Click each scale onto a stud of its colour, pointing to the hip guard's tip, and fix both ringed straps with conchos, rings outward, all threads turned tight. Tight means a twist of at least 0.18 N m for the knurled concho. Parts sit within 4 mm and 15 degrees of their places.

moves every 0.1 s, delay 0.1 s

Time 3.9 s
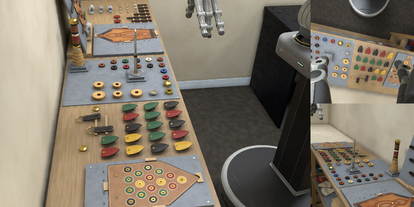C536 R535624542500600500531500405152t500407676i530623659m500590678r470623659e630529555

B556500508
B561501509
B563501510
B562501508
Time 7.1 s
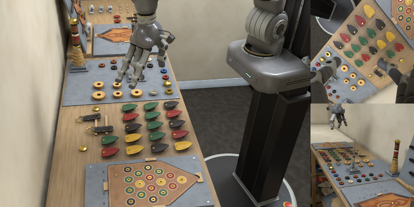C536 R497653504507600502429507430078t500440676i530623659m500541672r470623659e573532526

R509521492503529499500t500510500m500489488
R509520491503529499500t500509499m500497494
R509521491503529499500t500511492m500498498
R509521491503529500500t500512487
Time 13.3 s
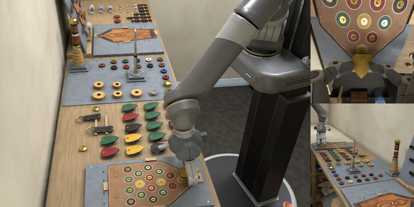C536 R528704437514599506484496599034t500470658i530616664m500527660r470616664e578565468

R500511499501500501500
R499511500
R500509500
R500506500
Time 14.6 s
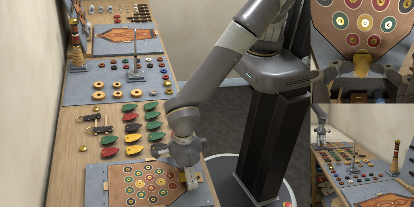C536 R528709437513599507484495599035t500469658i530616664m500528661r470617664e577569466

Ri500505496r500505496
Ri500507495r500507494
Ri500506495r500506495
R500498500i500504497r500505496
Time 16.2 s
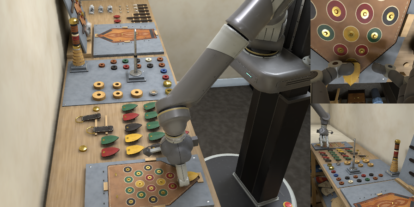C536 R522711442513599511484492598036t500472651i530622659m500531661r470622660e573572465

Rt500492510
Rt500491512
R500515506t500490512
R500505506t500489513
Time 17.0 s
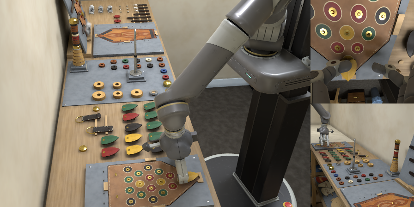C536 R522706447514598513484489598047t500461665i530622659m500531661r470622660e575566469

R501493548499500500500t500506494
R500499555498500499500t500508492
R500500556498500499500
R500500555498501499500t500503496
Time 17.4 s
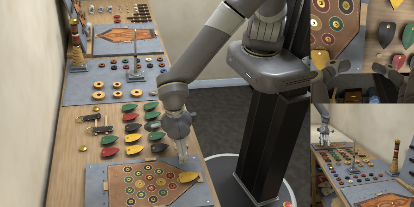C536 R522703468514598510484492598043t500465660i530622659m500531661r470622660e571557479

R501500555498501500500
R500501547498500500500
R500503535
R500504520500500499500
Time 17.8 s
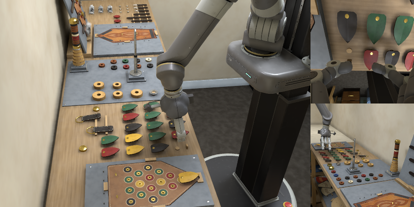C536 R522703489514599506484496599041t500467658i530622659m500531661r470622660e565552488

R500502507500500500500
hold
hold
R501510499
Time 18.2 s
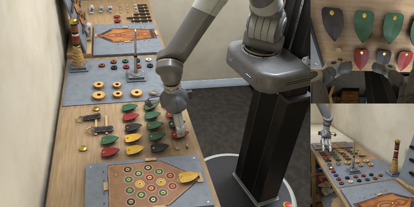C536 R522704493515599506484496599041t500467658i530622659m500531661r470622660e564551489

R501519499
R500520500500501500500
R500515500
R500510501
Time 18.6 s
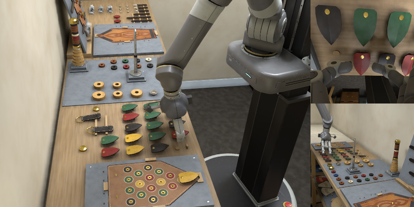C536 R523711492515599506485496599041t500467658i530622659m500531661r470622660e559556486

R500506500500500500500
hold
hold
hold
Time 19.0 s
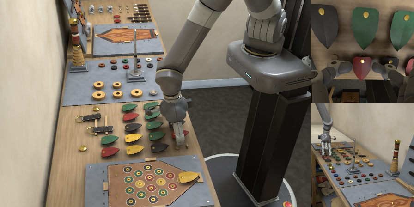C536 R523713492515599506485496599041t500467658i530622659m500531661r470622660e558558486

Rt500506500i500502498m500494499r500503497
hold
hold
Rt500499500i500503497m500499500
Rt500499499i500502498m500497499r500502498
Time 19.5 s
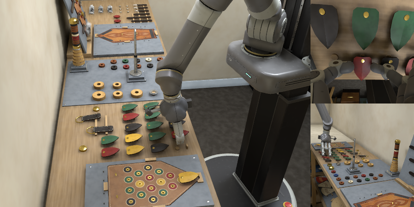C536 R523713492515599506485496599034t500471658i530621660m500528660r470621660e559557486

Ri500501499r500501499
Rt500501499i500500499r500500499
Ri500500499r500501499
R500498500t500502500i500501499r500501499
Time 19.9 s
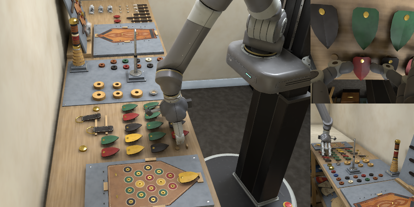C536 R523713492515599506485496599034t500469658i530618663m500527660r470618663e558558486

R500497500
R500489498
R499477494
R498475482
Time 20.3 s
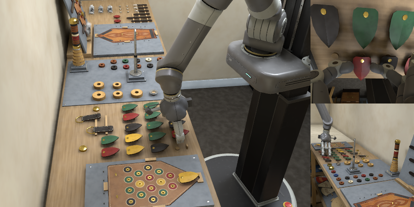C536 R523709492515599506485496599034t500470658i530616664m500527660r470616664e562554487

R497482465
R495491454
R495498450
R495500450500499500500
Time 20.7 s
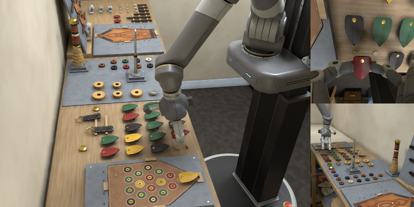C536 R521703476515599507485496599034t500470658i530616664m500527660r470616664e569556481

R495500450
R495500449
R495501451
R495502456
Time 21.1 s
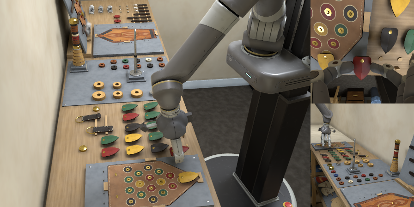C536 R519703454515599507484495599034t500470658i530616664m500527660r470616664e571563473

R496503466
R498503479
R499501491
hold
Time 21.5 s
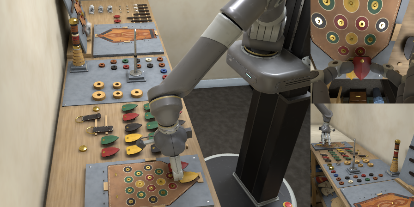C536 R517704441515599507484495599034t500470658i530616664m500527660r470616664e571568469

hold
R500500501
hold
R500501501
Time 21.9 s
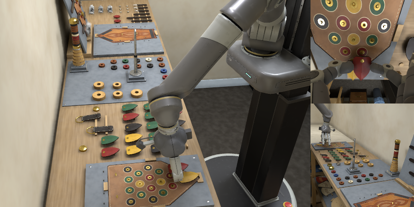C536 R517704441515599507484496599034t500470658i530616664m500527660r470616664e571568469

R500505501
R499510500
R499511500499500500500
R500510500
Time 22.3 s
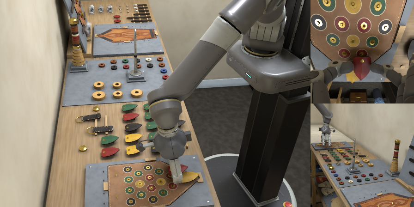C536 R517707441515599506484496599034t500470658i530616664m500527660r470616664e570570468

R500507501
R499504500500500500500
R500501500
hold
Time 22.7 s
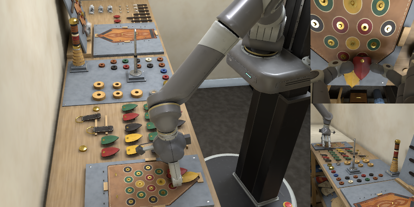C536 R517709441515599506484496599034t500470658i530616664m500527660r470616664e569571468

hold
hold
Rt500501500i500502499m500499500r500502499
Rt500501500i500501500m500499500r500501500
Rt500498500m500502500
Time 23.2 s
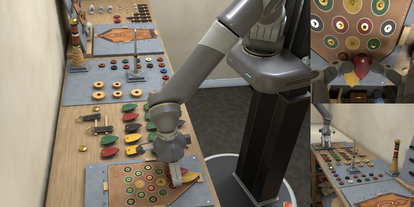C536 R517709441515599506484496599034t500470658i530617664m500527660r470617664e569571468

Rt500497500m500503500
Rm500504500
Ri500504496r500504496
Ri500506494r500506495
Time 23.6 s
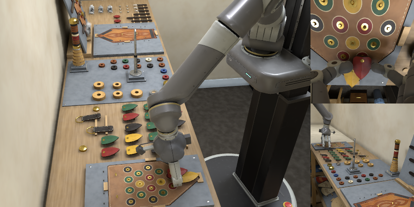C536 R517709441515599506484496599040t500467658i530616664m500530660r470616664e569571468

Ri500505496r500505496
R500498500r500508493
R500494500i500505496
R495492508503500500500i500505495
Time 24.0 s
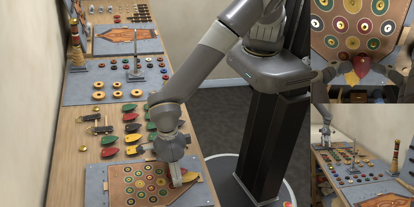C536 R517708441515599506484496599041t500467658i530621661m500531660r470622659e569570468

R488494520507500501500i500504496
R487501521507500501500i500504496
R493507511
R498511503
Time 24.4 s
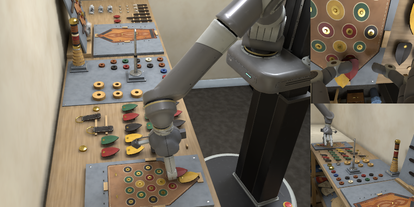C536 R513708448514598514484489598041t500467658i530621660m500531660r470623659e569572467

R500513500
R500516501
R500519503502500500500
R500519504t500497505i500505496
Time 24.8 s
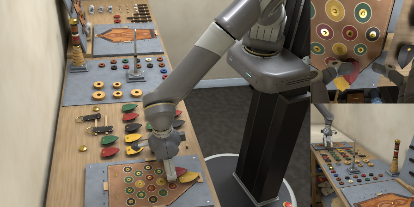C536 R513710447514598511484491598037t500471652i530621660m500531660r470623659e567573467

Rt500496507
Rt500494509i500503497
Rt500493510
Rt500492511
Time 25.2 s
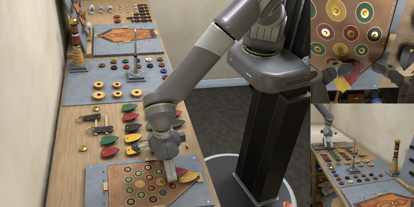C536 R513711446514599510484492598036t500471651i530625657m500531660r470623659e567573467

R499509506t500491512
R499496506t500490513
R497487509t500490513
R493482515502500501500t500492509
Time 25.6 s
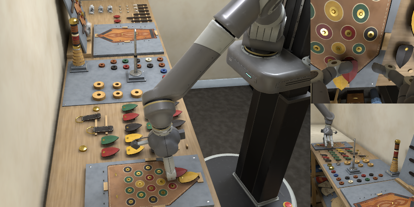C536 R512707449514598512484490598044t500464662i530625657m500531660r470623659e568571468

R487483526500500502500t500498502e501486509
R480491538499500502500t500505495e493488512
R476498544499500502500t500506493e484490516
R475500546498501502500t500505494e481490518
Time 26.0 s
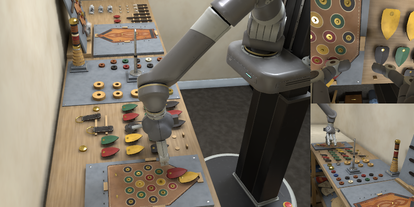C536 R504703464511599511484491598043t500465662i530625657m500531660r470623659e565565474

R475499546497501503500e481491519
R476500546498500503500t500501498e480492520
R475500546498500503500
R475500545498500503500
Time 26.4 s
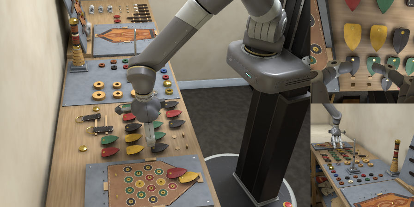C536 R493703484507600507485494599040t500467658i530625657m500531660r470623659e555561484

R476500546498500503500
R476500545497501503500
R475500545497501503500
R475500546498500502500
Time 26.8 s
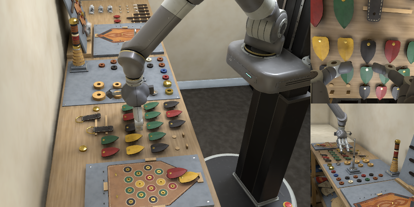C536 R482703504503600502486498599040t500467658i530625657m500531660r470623659e545560495

R479501540498500502500
R483503532498500502500
R489503521499500502500
hold
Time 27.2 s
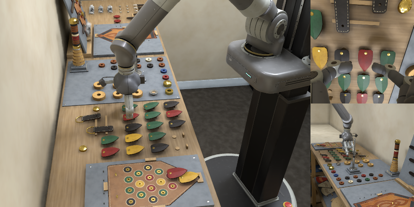C536 R474704518501600500486501599040t500467658i530625657m500531660r470623659e538561504

R500500501
hold
hold
R495511498501500492500
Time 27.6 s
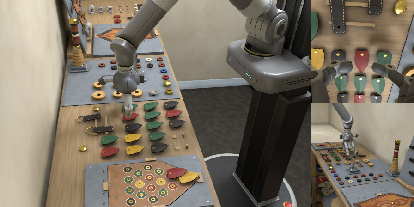C536 R474704518500600500486500599040t500467658i530625657m500531660r470623659e538561504

R492521497502500485500
R493522498502500488500
R498516500
R502509501
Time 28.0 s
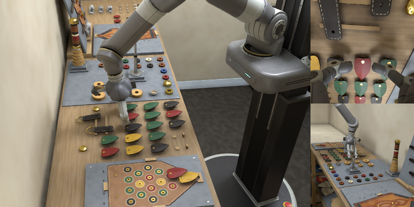C536 R472712517515599502486500599040t500467658i530625657m500531660r470623659e529573501

R501506500
hold
R500501500
hold
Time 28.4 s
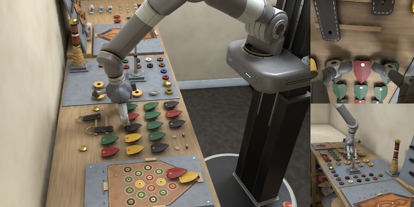C536 R473714517515599502486500599040t500467658i530625657m500531660r470623659e529574501

hold
Rt500505500m500495500
hold
Rt500505500m500495500
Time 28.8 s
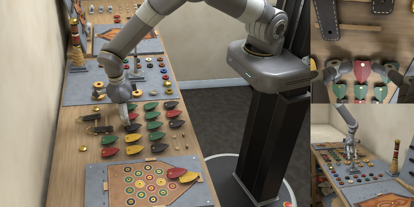C536 R473714517515599502486500599035t500470658i530625657m500528660r470623659e529574501

Rt500499500m500499499
Rt500499499i500497502m500497498r500501499
R500500500i500495505r500499501
R500499500t500501499i500494505r500498501
R500497500i500494505m500499500r500498501
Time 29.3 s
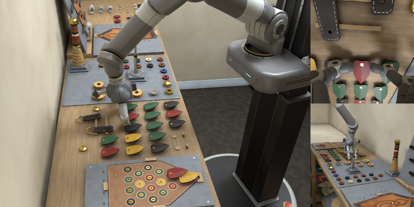C536 R473714517515599502486500599034t500469658i530622659m500526659r470621660e529574501

R501494500i500498501r500499501
R502483496r500496503
R505473490i500506495
R512476476501500500500m500498500r500498502
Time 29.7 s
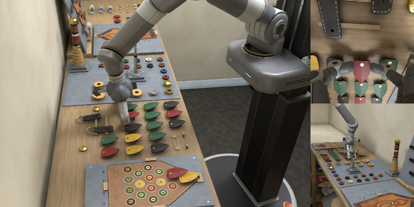C536 R473708516515599502486500599034t500469657i530614666m500527660r470618663e533569501

R519486463r500499501
R522495455
R523499453502500500500r500501499
R523500454t500502500
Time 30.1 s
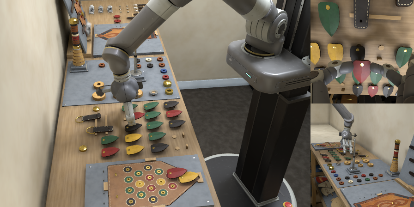C536 R481703500514599503486499599034t500469657i530615665m500527660r470614666e543565492

R523500453502499500500
R523500454502499500500
R523501454502500500500
R523500454502500500500
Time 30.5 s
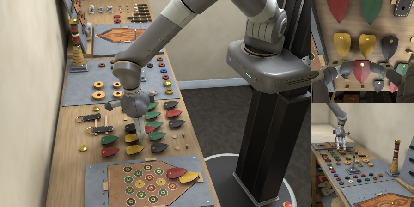C536 R491703480514599507485495599034t500470658i530615665m500527661r470616665e553565482

R523500454502499500500
R523500454502499500500
R523500454502500501500
R523500454502500501500
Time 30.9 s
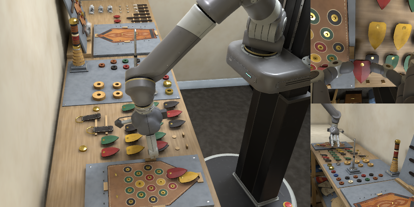C536 R502703459513599510485492599034t500470658i530615665m500527661r470616665e563568473

R523500453
R522501454501499500500
R521501457502499500500
R518503464
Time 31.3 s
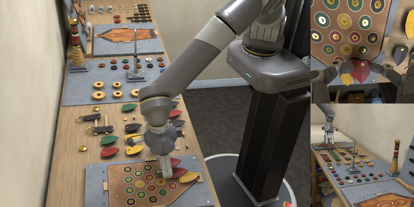C536 R512703439512598513484489598034t500470658i530615665m500527661r470616665e571573465

R514505473501500500500
R507503486
hold
hold
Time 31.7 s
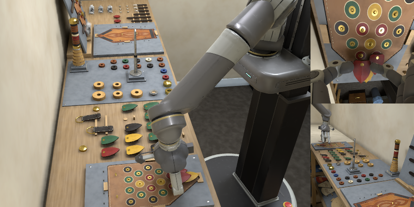C536 R516704429512598515484487598034t500470658i530615665m500527661r470616665e574577462

hold
R499506500
R499511500500501500500
R499511501
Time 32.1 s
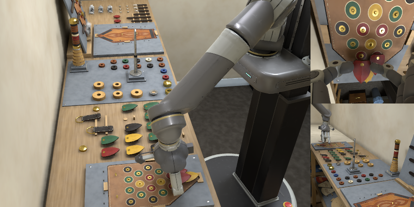C536 R516706429512598515484487598034t500470658i530615665m500527661r470616665e573578462

R500509501
R500506500
R500504500
hold
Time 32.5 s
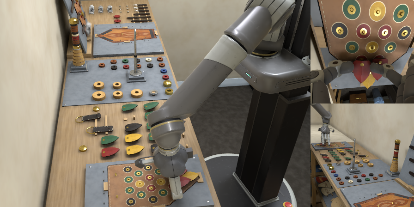C536 R516709429513598515485487598034t500470658i530615665m500527661r470616665e572580461

hold
hold
Rt500501500i500502498m500499500r500502499
Rt500500499i500501500m500499500r500501500
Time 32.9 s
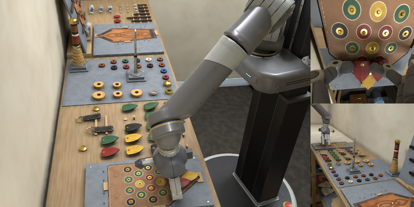C536 R516710429512598515485487598034t500470658i530615665m500527661r470616665e572580461

Rt500498500m500502500
Rt500497500i500502499m500503500
Ri500503498m500504500r500501500
Ri500505496r500505496
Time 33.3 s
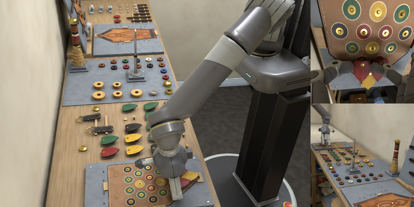C536 R516710429512598515485487598037t500468658i530616664m500529661r470616664e572580461

Ri500506495m500501499r500506494
Ri500506494r500506495
R500498500i500505496r500504497
R500493500i500503497r500505496
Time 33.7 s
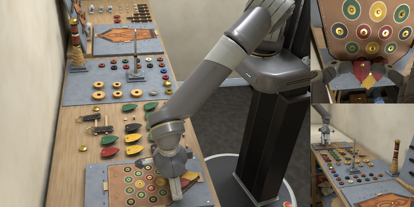C536 R516710429512598515485487598040t500467658i530621660m500530660r470620661e572580461

R498492508i500505496
R494494522500499499500
R493500524499499498500
R496506513i500501499
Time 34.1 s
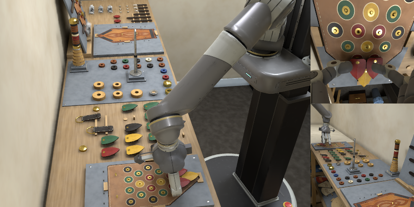C536 R514707435513598515484488598040t500467658i530624657m500530660r470624657e571576464

R499511503500500500500
R500513500
R500516502
R500519503t500497504
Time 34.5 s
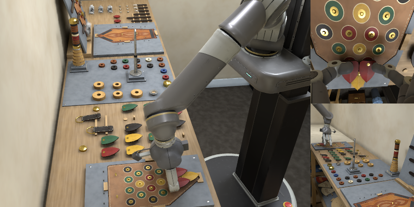C536 R514710436514598512484490598037t500470654i530625657m500530660r470624657e569577464

R499520504t500496506
hold
Rt500494509
Rt500493510m500499502
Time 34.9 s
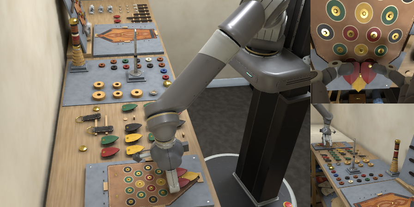C536 R514710436513599511484492598037t500471652i530625657m500531659r470624657e569577464

Rt500492511
R499511505
R499498505t500491511m500499502
R497489509t500490512
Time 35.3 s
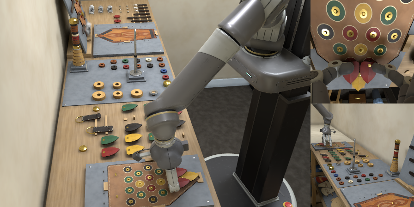C536 R514709437514598511484491598039t500468658i530625657m500531661r470624657e569576465

R494483516
R488483528t500497502m500500499
R483490540t500504495
R480497547500500501500t500506493
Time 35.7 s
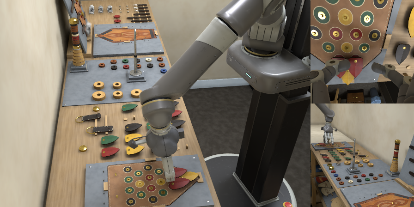C536 R509703448513598514484489598045t500462664i530625657m500530660r470624657e568570469

R478500549500500502500
R479500550500501502500
R479500549499501502500
R479500549499500502500
